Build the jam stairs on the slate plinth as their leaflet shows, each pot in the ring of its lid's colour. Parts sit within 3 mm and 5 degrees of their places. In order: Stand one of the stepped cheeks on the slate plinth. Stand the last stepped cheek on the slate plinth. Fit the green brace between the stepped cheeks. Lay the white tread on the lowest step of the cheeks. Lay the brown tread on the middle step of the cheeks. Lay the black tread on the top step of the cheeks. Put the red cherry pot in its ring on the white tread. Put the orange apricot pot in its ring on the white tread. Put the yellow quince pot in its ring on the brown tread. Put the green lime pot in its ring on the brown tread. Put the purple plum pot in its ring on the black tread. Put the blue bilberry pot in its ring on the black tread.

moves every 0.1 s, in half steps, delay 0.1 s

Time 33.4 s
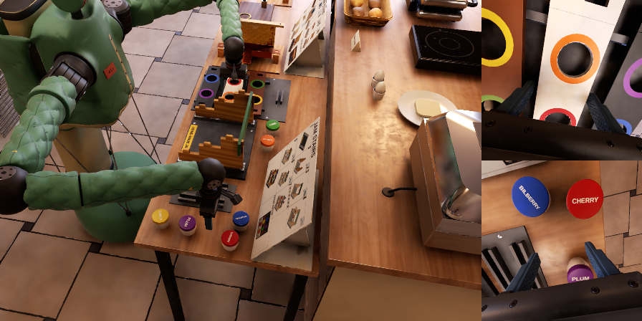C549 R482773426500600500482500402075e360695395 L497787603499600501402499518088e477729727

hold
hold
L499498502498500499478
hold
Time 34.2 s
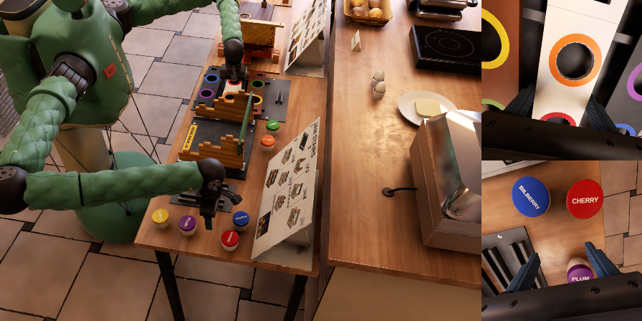C549 R481773426500600500482500402075e360695395 L497787603500600500402500518076e477729727

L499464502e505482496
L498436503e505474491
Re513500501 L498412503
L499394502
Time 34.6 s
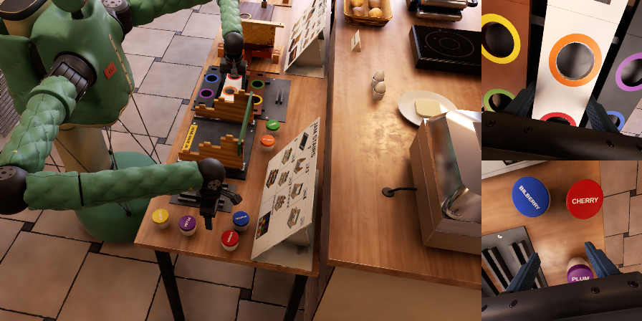C549 R481773426500600500482500402075e360696395 L497774603500600500402500518076e477722728

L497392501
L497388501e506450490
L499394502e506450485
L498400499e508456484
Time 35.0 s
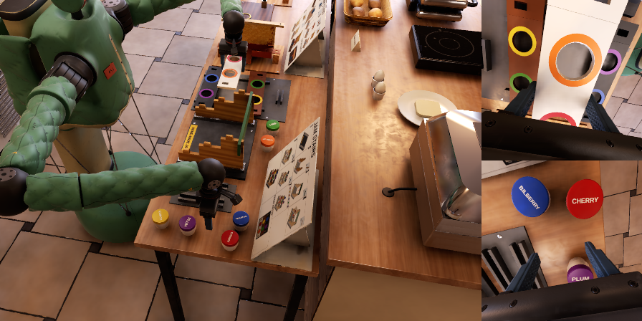C549 R481773426500600500482500402075e360696395 L497748603500600500402500518076e477712726

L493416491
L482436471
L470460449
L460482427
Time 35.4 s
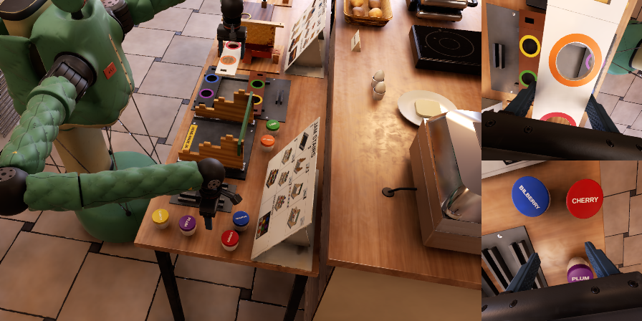C549 R481773426500600500482500402075e360696395 L493737596500600500402500518076e481704719

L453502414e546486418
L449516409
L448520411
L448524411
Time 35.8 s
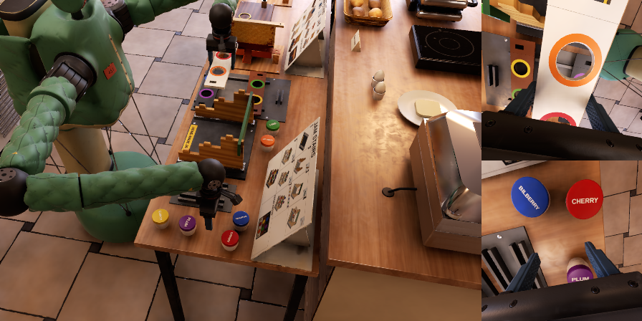C549 R481773426500600500482500402075e360696395 L483740576500600500402500518076e491702700

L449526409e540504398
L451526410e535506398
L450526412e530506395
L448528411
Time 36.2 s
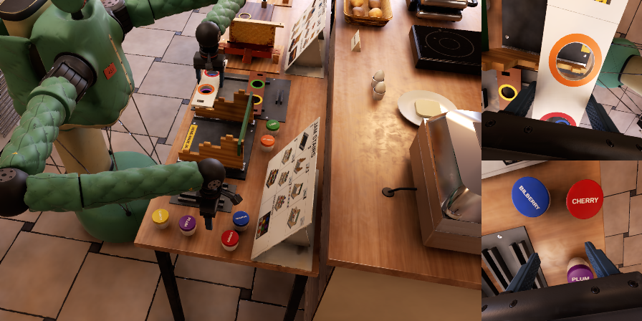C549 R481773426500600500482500402075e360696395 L472747555500600500402500518076e499702678

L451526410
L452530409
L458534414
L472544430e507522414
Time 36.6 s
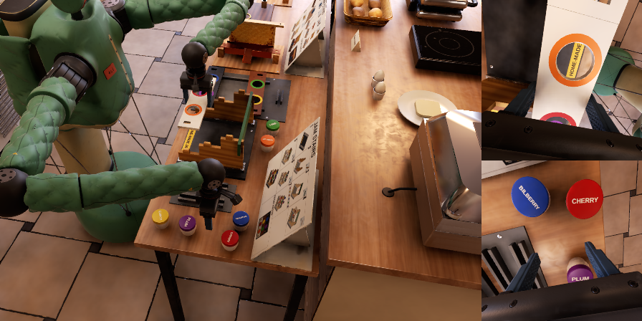C549 R481773426500600500482500402075e360696395 L462754535500600500402500518076e502704654

L484552444
L500542469
L506530490
L506514501
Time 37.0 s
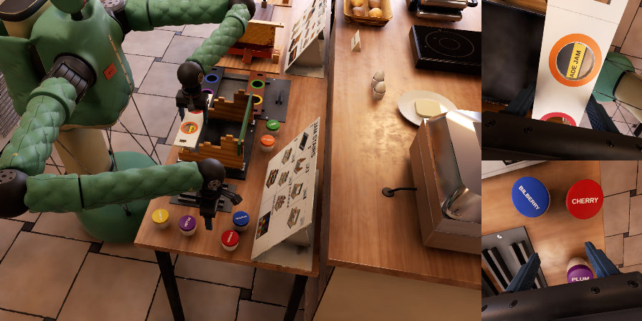C549 R482773426500600500482500402075e360696395 L461764527500600500402500518076e503709646

L501502503500498500500
hold
hold
L503510499
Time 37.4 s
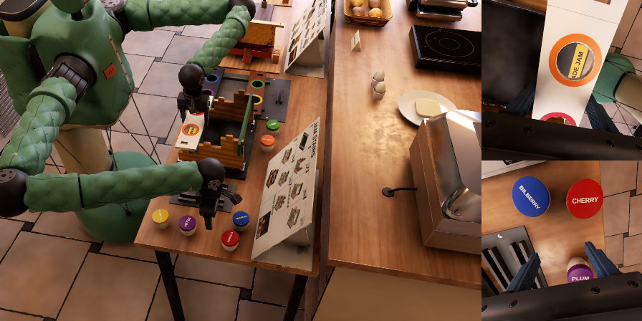C549 R481773426500600500482500402075e360696395 L461765527500600500402500517076e503709645

L507522500
L506520501
L501512503
L498508503
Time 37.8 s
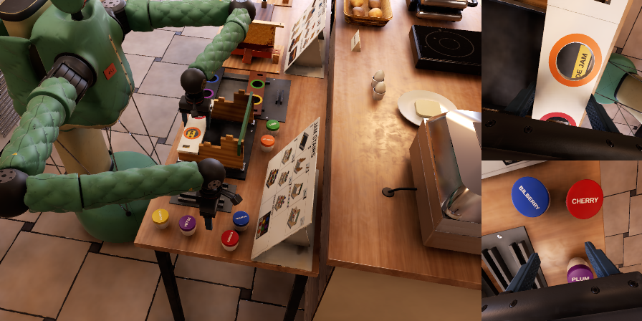C549 R482773426500600500482500402075e360696395 L463770526500600500402500517076e504712645

L497508501
L497512501
L499514502
L499510502
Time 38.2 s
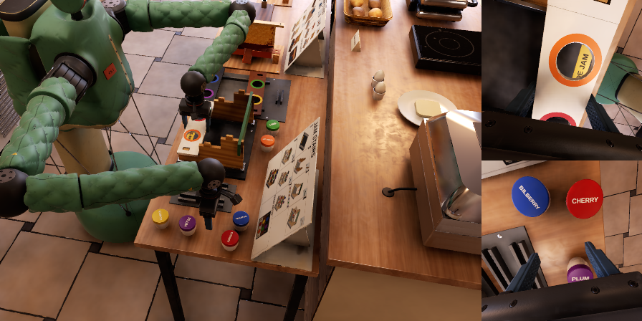C549 R481773426500600500482500402075e360696395 L463773526500600500402500518076e504714645

L498506503
L498502503
L499500502500500500515
hold
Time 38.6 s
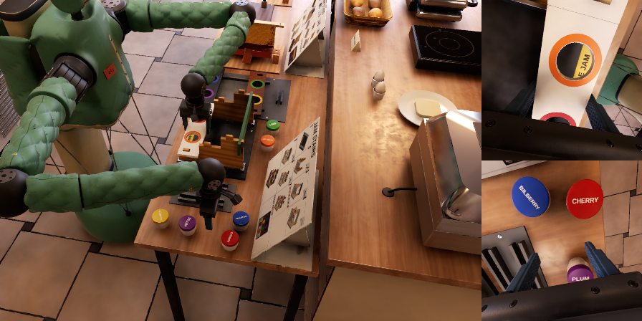C549 R481773426500600500482500402075e360696395 L463774526500600500402500518076e504715645

L499500502500500500500
hold
L498494503
L496482502
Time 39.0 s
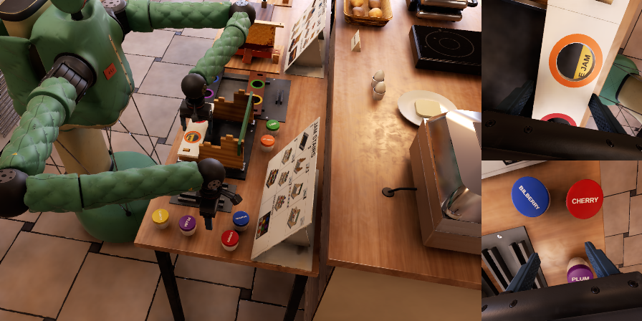C549 R481773426500600500482500402075e360696395 L463774526499600500402500518091e504715645

L499466502
L501442503
L502420508500500500504e496458502
L506408513e496450511
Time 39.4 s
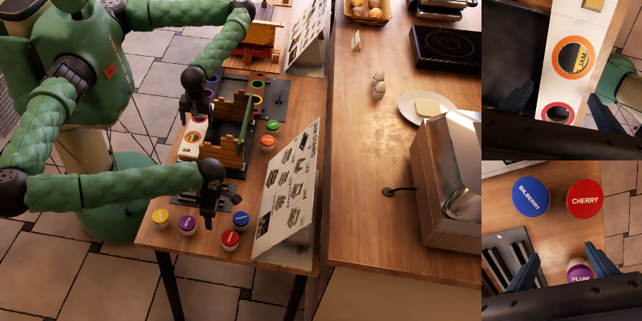C549 R481773426500600500482500402075e360696395 L463760527500600500402500518095e503708646

L513408522
L523420532
L529432541500498500500
L535442547
